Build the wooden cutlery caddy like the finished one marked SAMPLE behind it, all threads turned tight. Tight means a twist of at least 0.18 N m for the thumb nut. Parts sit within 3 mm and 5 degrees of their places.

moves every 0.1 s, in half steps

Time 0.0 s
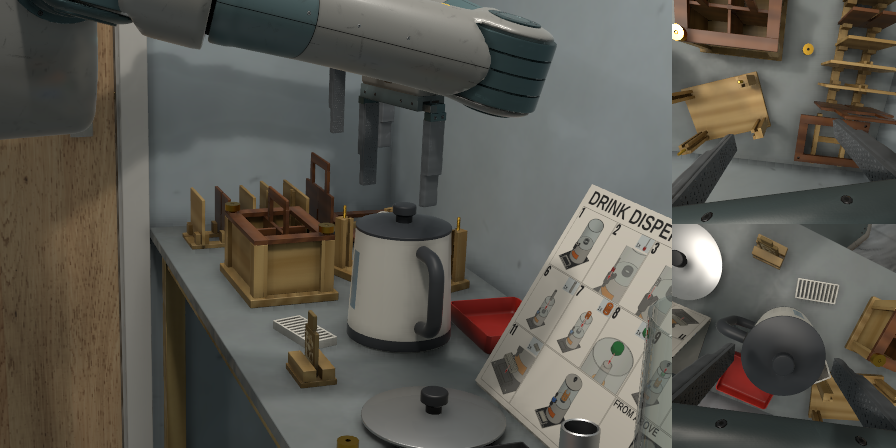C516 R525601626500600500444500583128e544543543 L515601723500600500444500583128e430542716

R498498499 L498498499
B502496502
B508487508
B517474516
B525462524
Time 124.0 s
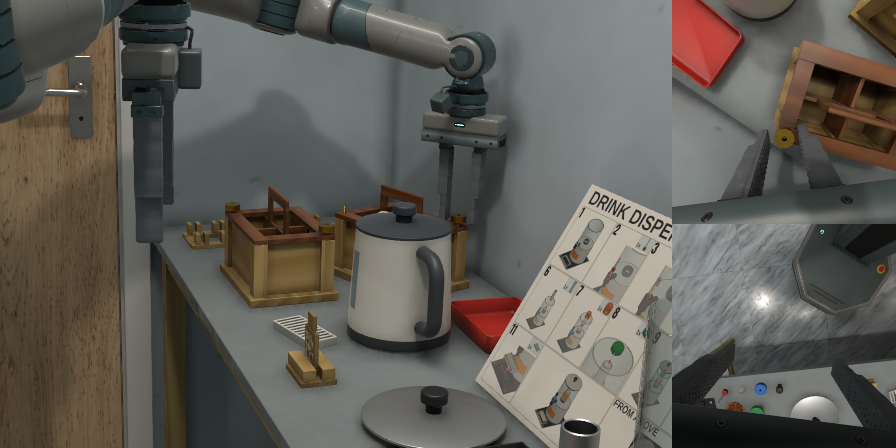C516 R458581511500600500494500600128e433528431 L555626684500600500411500545037e476541713

hold
hold
L498498499500518500463
L498498499500538500500
L498498499500570500500e505494496
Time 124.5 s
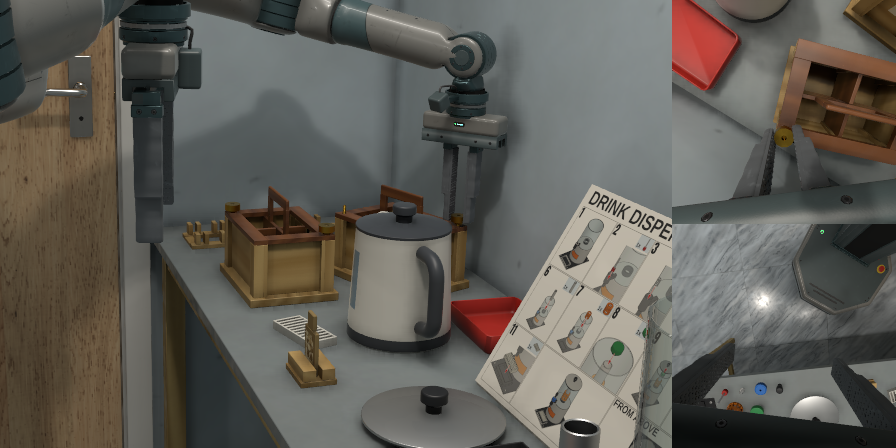C516 R458580511500600500494500600128e433528431 L555626684499600500415499552023e476541713

L498496499500596500500
L498496499500612500500
L498496499500618500500
L498496499500620500500
L498496499500620500500
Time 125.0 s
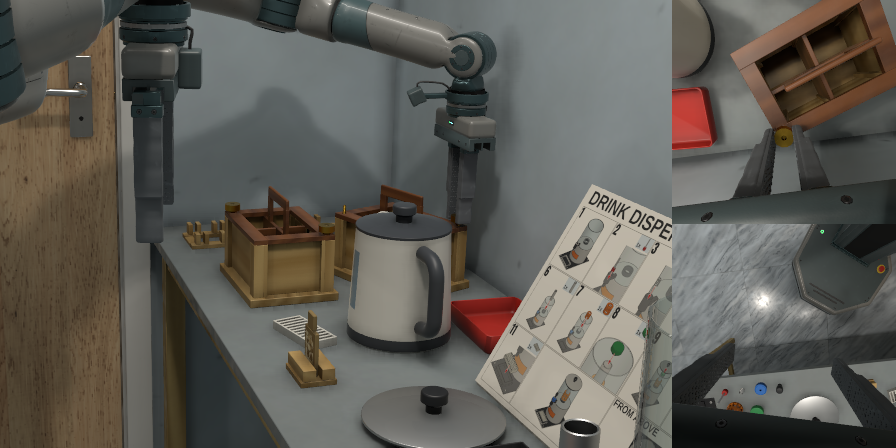C516 R458580511500600500494500600128e433528431 L555626684499600500475500597023e477540713

L498496499500620500500
L497496498500614500500e504492498
L497496498500582500500
hold
hold
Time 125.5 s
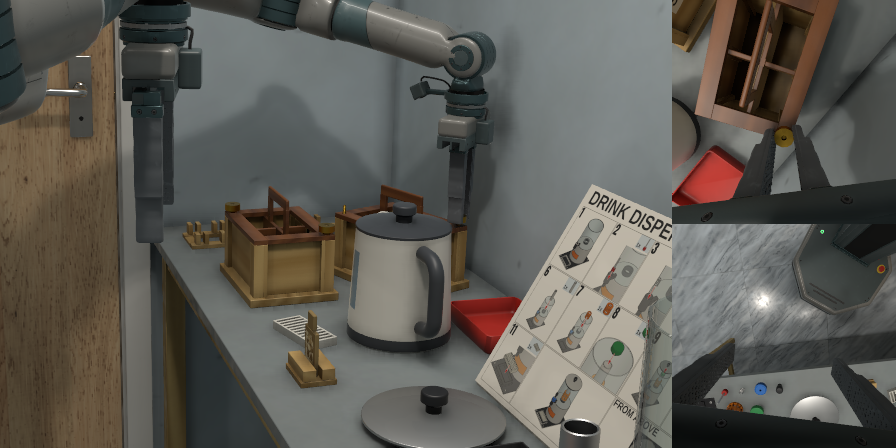C516 R458581511500600500494500600128e433528431 L555626684500600501544500590023e477539713

hold
hold
L498496499500482500514
L498496499500462500500
L497496498498430499500
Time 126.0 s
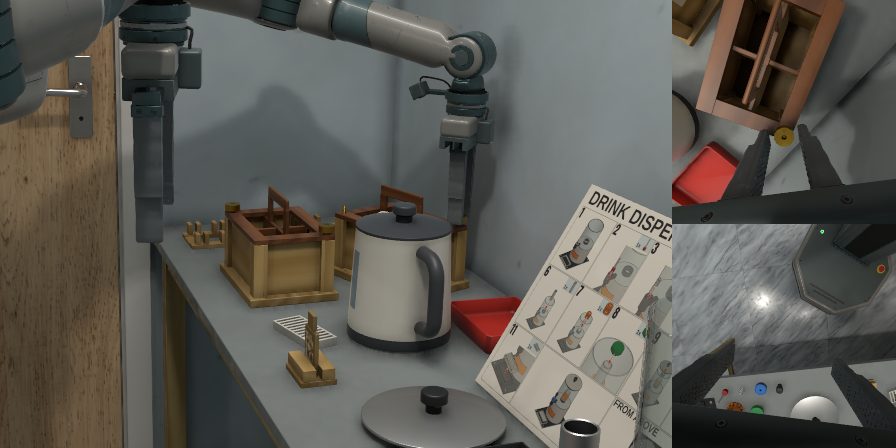C516 R458580511500600500494500600128e433528431 L555626684500600501533500594037e477539713

L496498499500406500500
L497498500500388500500
L498498499500382500500
L498498499500380500500
L497496498500380500500e502500497
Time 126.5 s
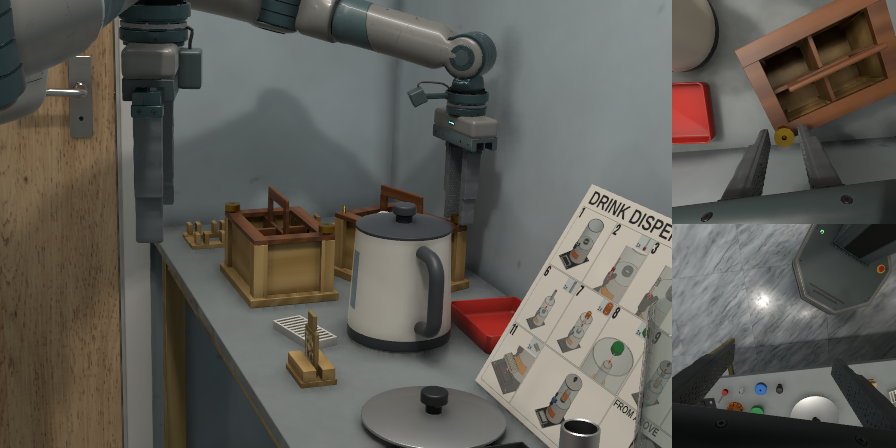C516 R458581511500600500494500600128e433528431 L555626684499600500454500589037e477541713

L497496498500380500500
L498496499500386500500
L498498499500418500500
hold
hold
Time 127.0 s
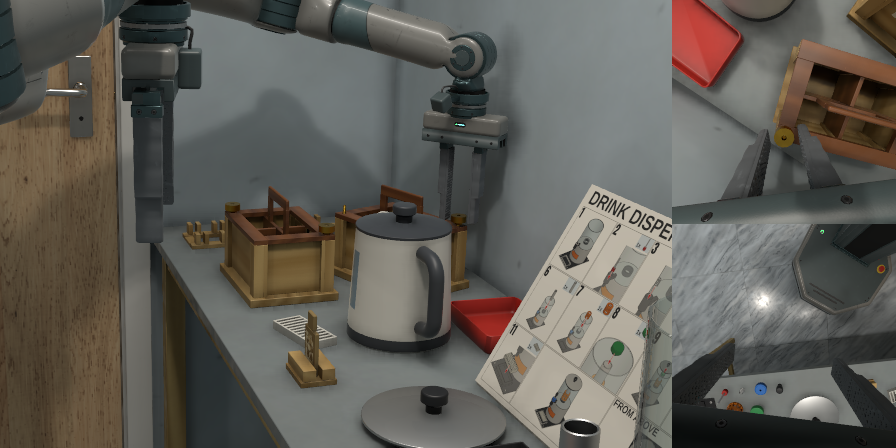C516 R458581511500600500494500600128e433528431 L555626684499600500411499545037e477541713

hold
hold
L497496498501518498463
L497496498500538500500
L497496498500570500500
L498496499500596500500
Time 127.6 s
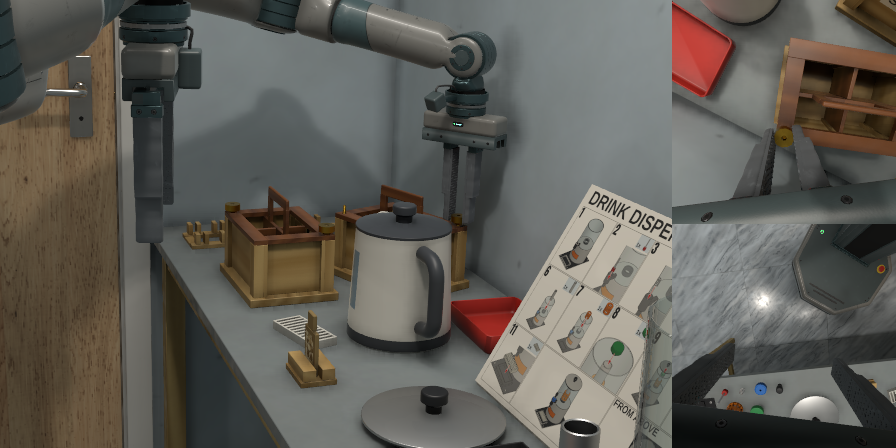C516 R458581511500600500494500600128e433528431 L555626684499600500420499561023e477541713

L498496499500612500500
L498496499500618500500e505494496
L498496499500620500500
L498496499500620500500
L498496499500620500500
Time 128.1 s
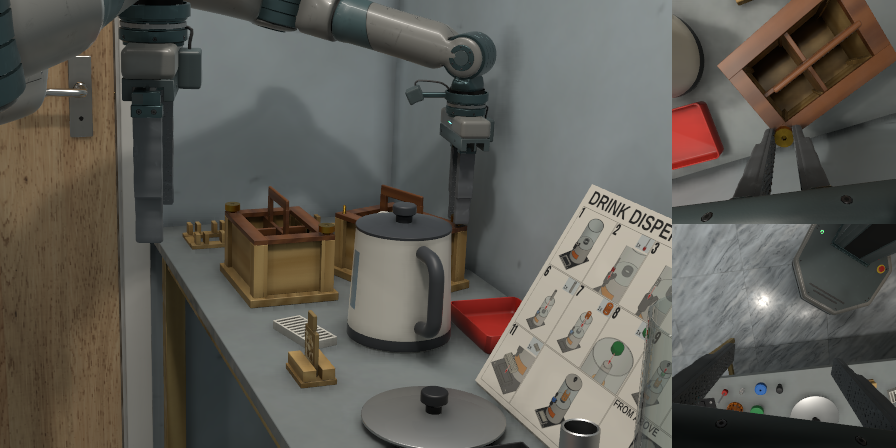C516 R458581511500600500494500600128e433528431 L555626684500600500484500599023e477540713

L498496499500614500500
L498496499500582500500
hold
hold
hold
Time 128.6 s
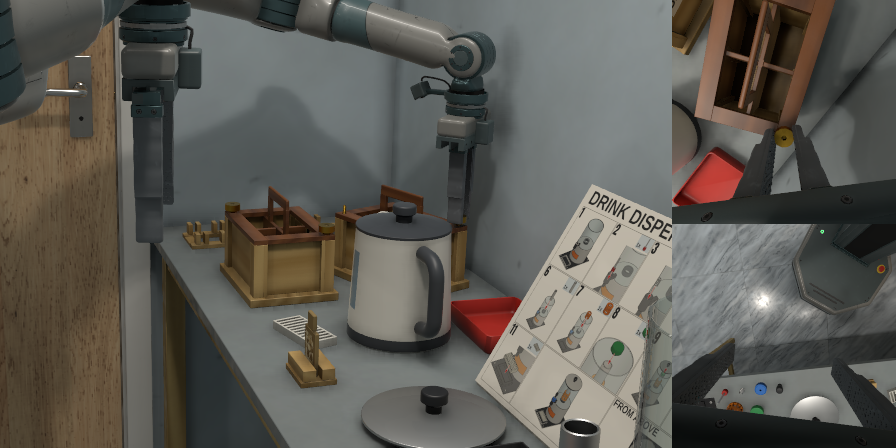C516 R458580511500600500494500600128e433528431 L555626684500600500545500589023e477540713

hold
L498496499500482500514
L498496499500462500500
L497498498500430500500
L497498498500406500500e506498495
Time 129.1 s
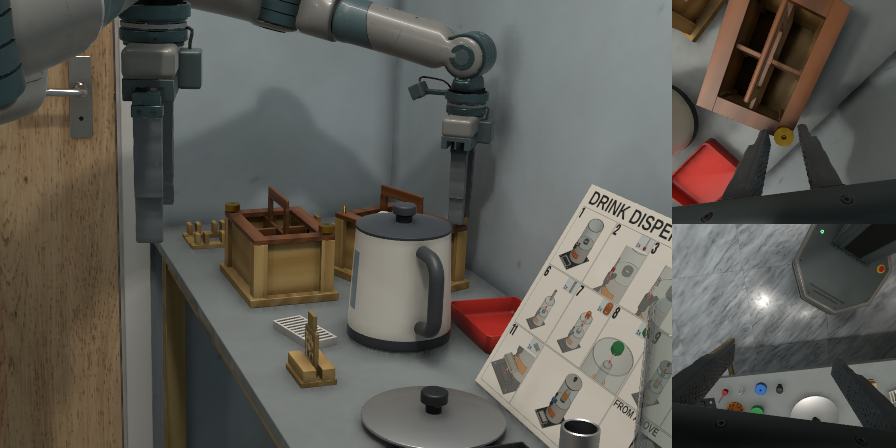C516 R458581511500600500494500600128e433528431 L555626684500600500527500596037e477540713

L496498499500388500500
L496496499500382500500
L497496500500380500500
L498498499500380500500
L498498499500380500500
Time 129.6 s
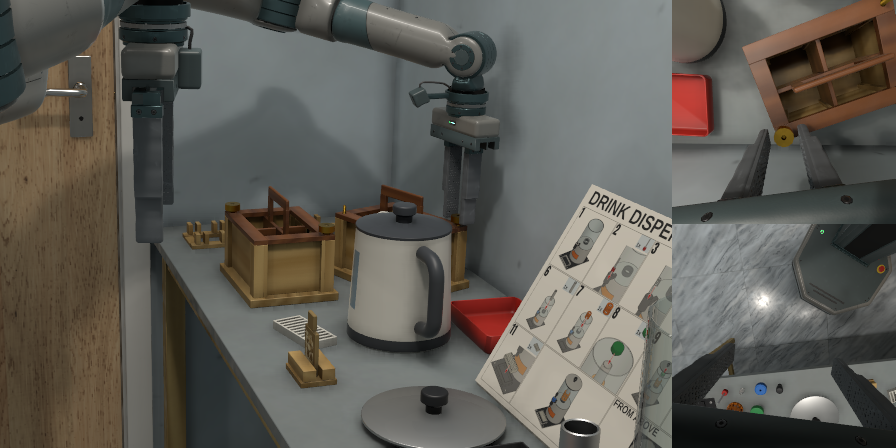C516 R458581511500600500494500600128e433528431 L555626684499600500446500584037e477540713

L497498498500386500500
L497496498500418500500
hold
hold
hold
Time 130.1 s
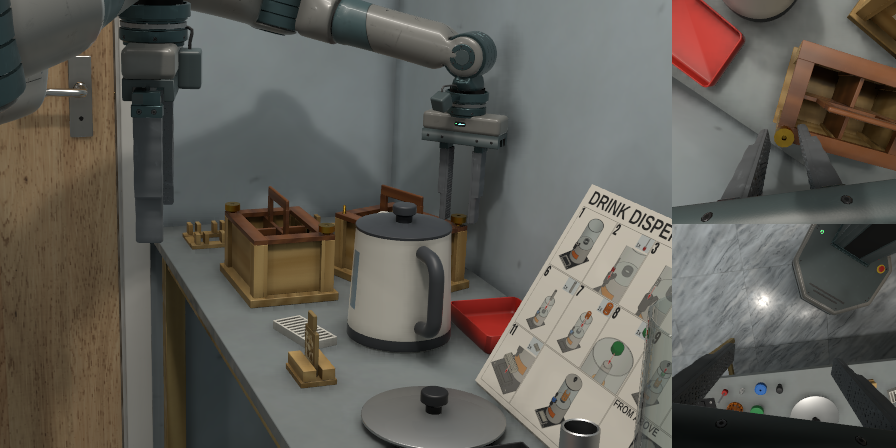C516 R458581511500600500494500600128e433528431 L555626684499600500411499545037e476541713

hold
L497498500501518498463
L497498500501538498500
L497498500500570500500e505494496
L498498499500596500500
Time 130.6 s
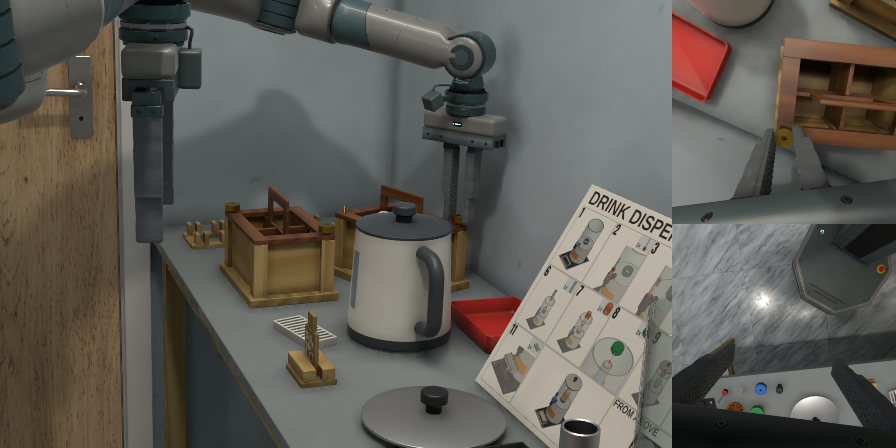C516 R458580511500600500494500600128e433528431 L555626684499600500425500566023e476541713

L498498499500612500500
L498498499500618500500
L498498499500620500500
L498498499500620500500
L498498499500620500500e505496496
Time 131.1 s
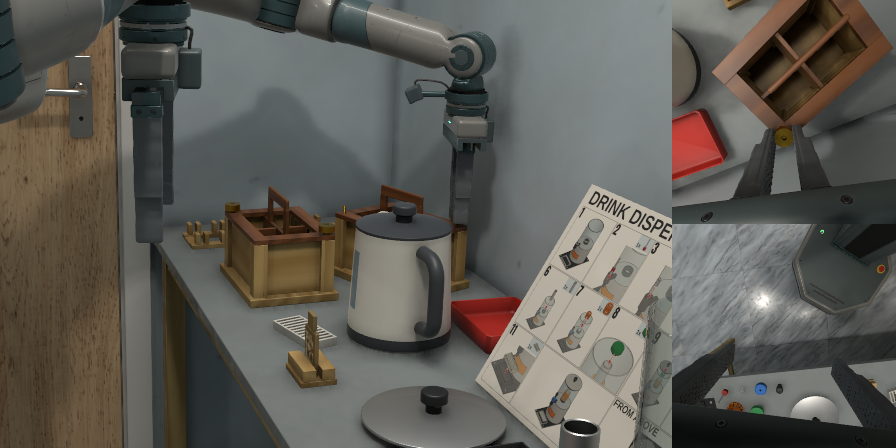C516 R458581511500600500494500600128e433528431 L555626684500600500502500600023e477541713

L498498499500614500500
L498498499500582500500
hold
hold
hold
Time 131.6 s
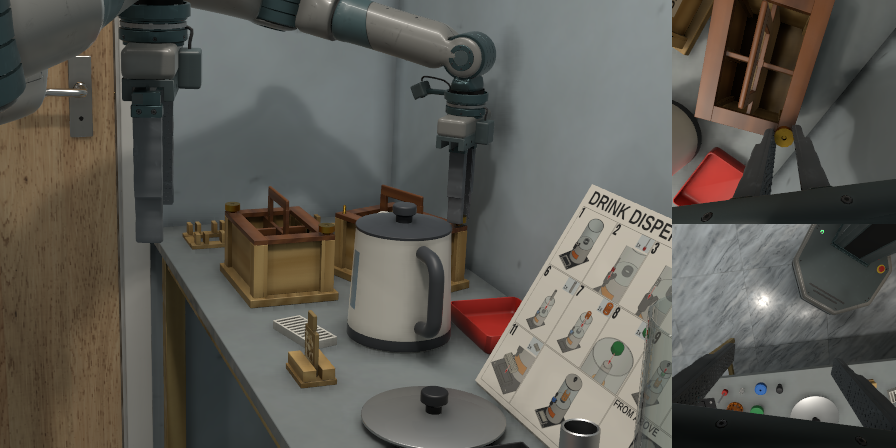C516 R458580511500600500494500600128e433528431 L555626684500600501545500589023e477540713

hold
L498498499500482500514
L498498499498462499500
L497496498500430500500
L496496499500406500500
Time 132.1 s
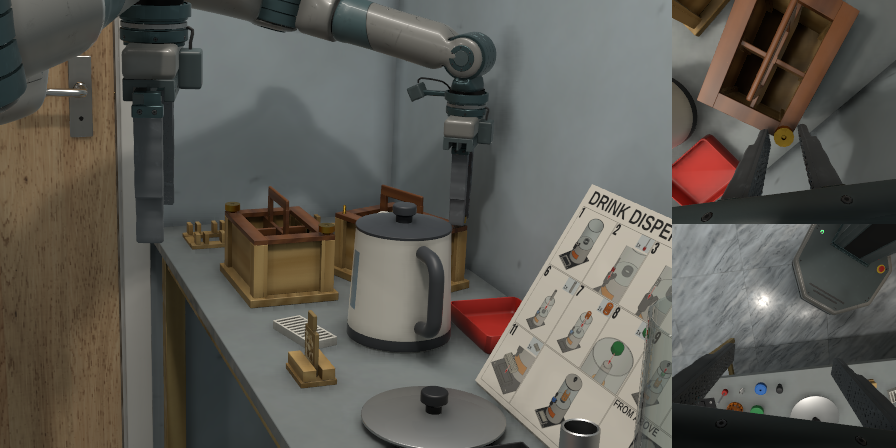C516 R458581511500600500494500600128e433528431 L555626684500600500527500596037e477540713

L497496498500388500500
L497496498500382500500e502498497
L498498499500380500500
L498496499500380500500
L498498499500380500500
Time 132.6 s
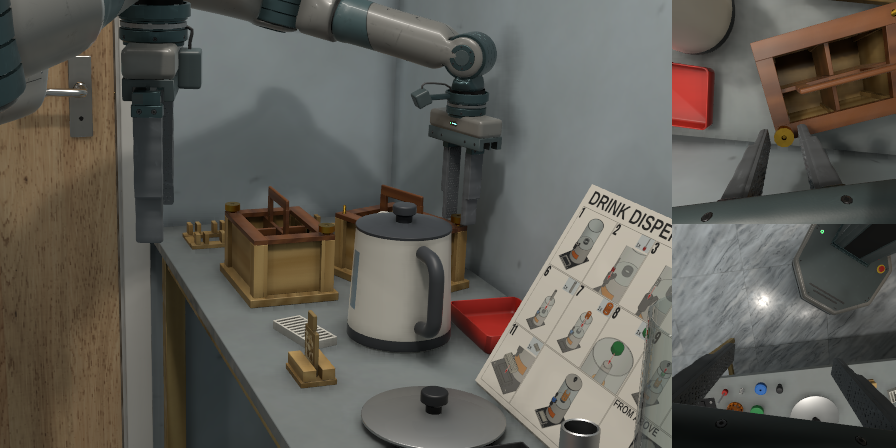C516 R458581511500600500494500600128e433528431 L555626684499600500439500579037e477540713

L497496498500386500500
L497498498500418500500
hold
L498496499
hold
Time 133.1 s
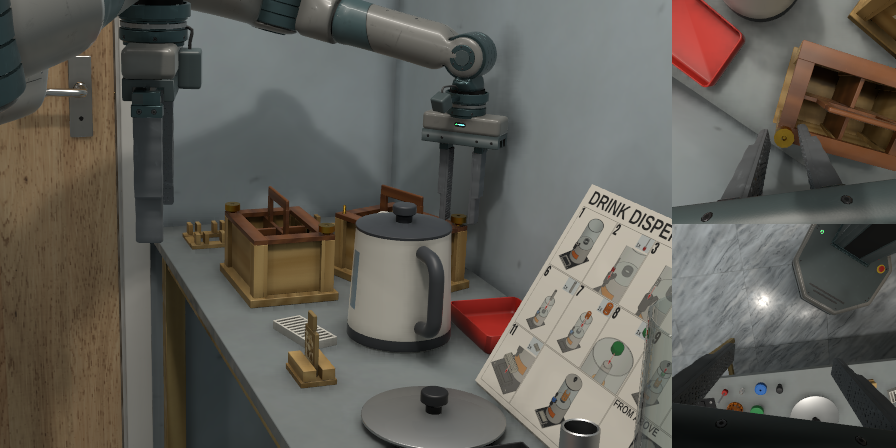C516 R458581511500600500494500600128e433528431 L555626684499600500411499545037e477541713

hold
L498496499501518498463
L498498499501538498500
L498498499500570500500
L498498499500596500500
L498498499500612500500e505494496
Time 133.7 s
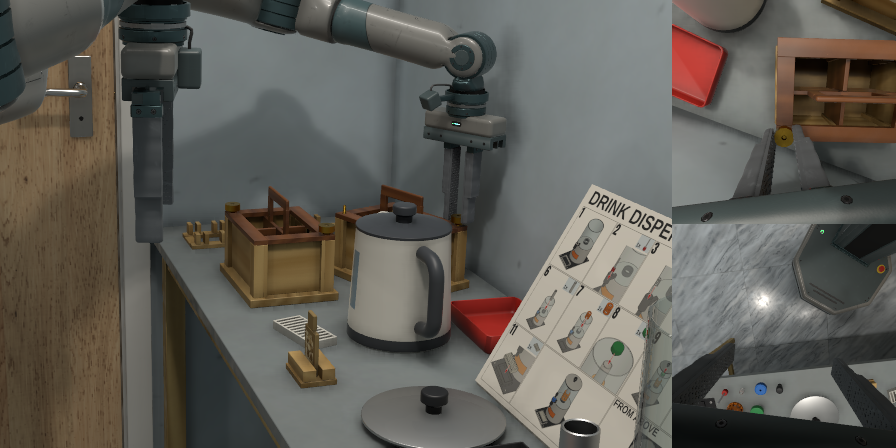C516 R457580511500600500494500600128e433528431 L555626684499600500430500572023e477541713

L498498499500618500500
L498498499500620500500
L498498499500620500500
L498498499500620500500
L498498499500614500500
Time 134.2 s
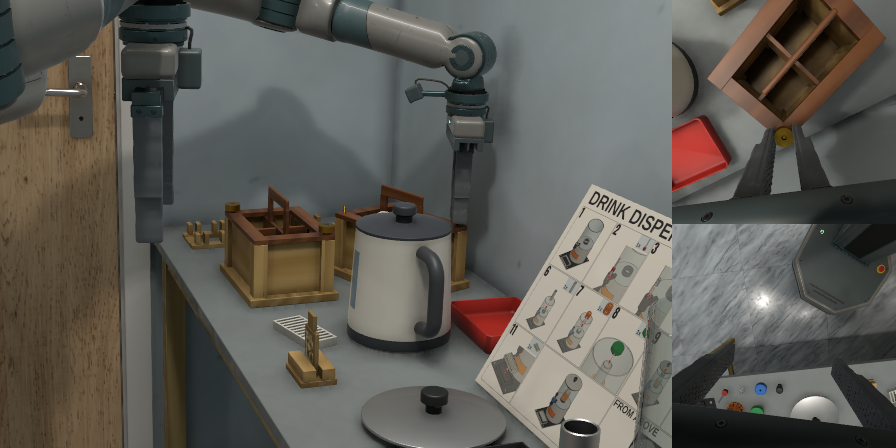C516 R457581511500600500494500600128e433528431 L555626684499600500510500599023e477540713

L497498498500582500500
hold
hold
hold
hold
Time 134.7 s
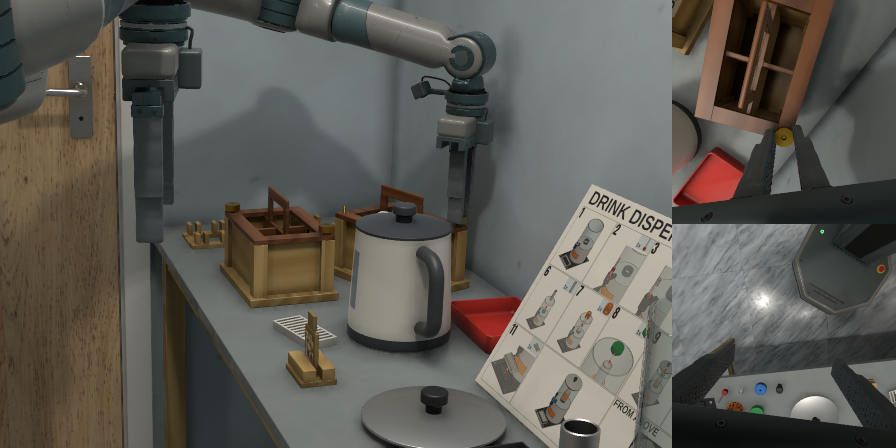C516 R458580511500600500494500600128e433528431 L555626684500600501545500589023e477540713

L497498498498484499514
L497498498498462499500
L498496499500430500500e506498495
L497496500500404500500
L497496500500388500500
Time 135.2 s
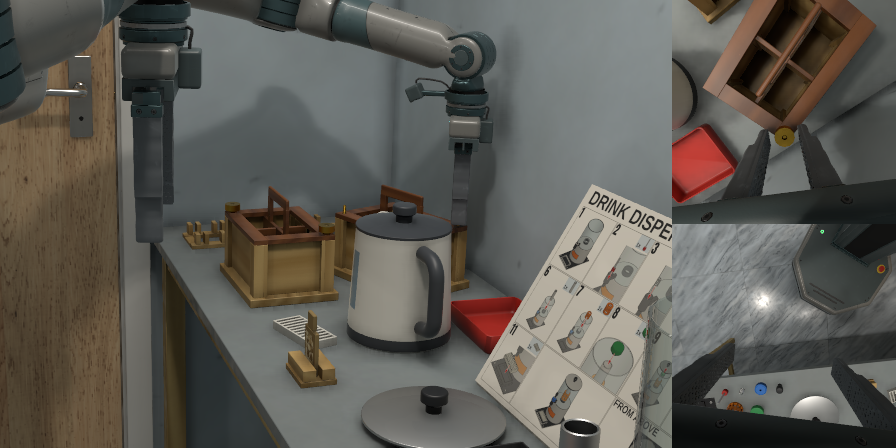C516 R458580511500600500494500600128e433528431 L555626684500600500504500600037e477540713

L497498500500382500500
L498496499500380500500
L498498499500380500500
L497498498500380500500e502502497
L498496499500386500500
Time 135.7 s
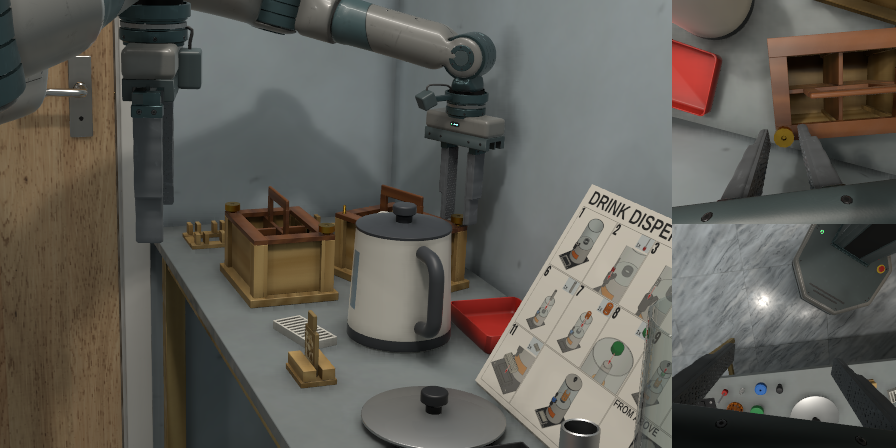C516 R458581511500600500494500600128e433528431 L555626684499600500426500567037e476541713

L498496499500418500500
hold
hold
hold
hold
L497496498500518500463
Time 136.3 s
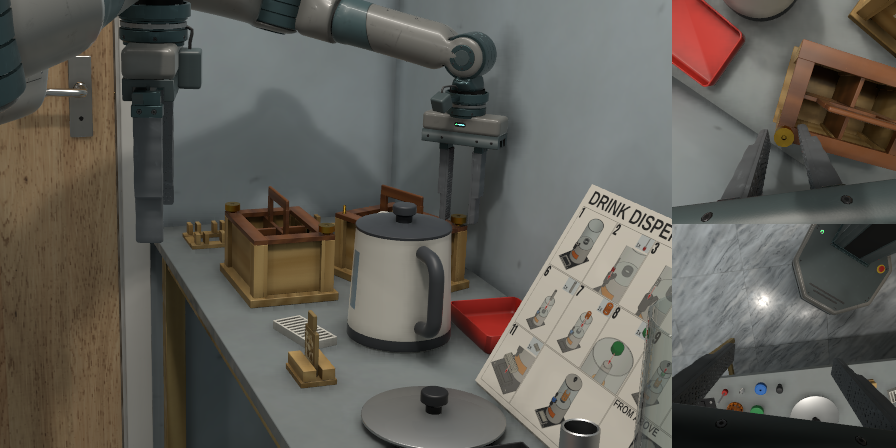C516 R458580511500600500494500600128e433528431 L555626684499600500411500545037e476541713

L497496498500538500500
L497496498500570500500
L497496498500596500500
L497496498500612500500
L497496498500618500500e505494496
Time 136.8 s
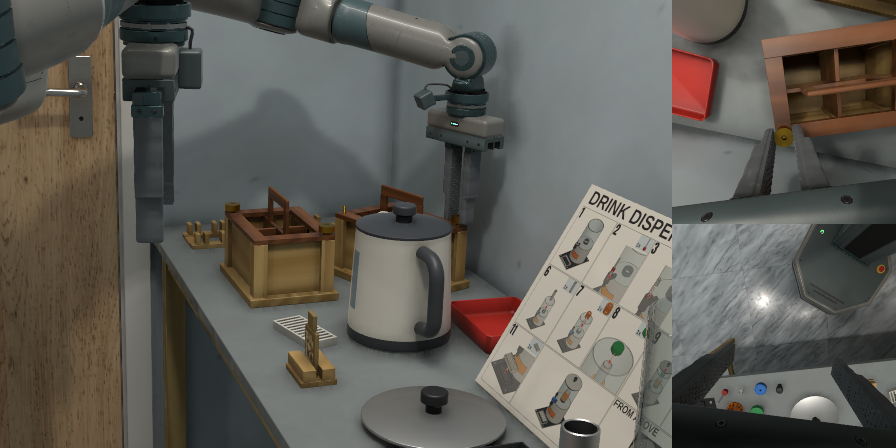C516 R458581511500600500494500600128e433528431 L555626684499600500444500583023e476541713

L498496499500620500500
L498496499500620500500
L498496499500620500500
L498496499500614500500
L498496499498582499500
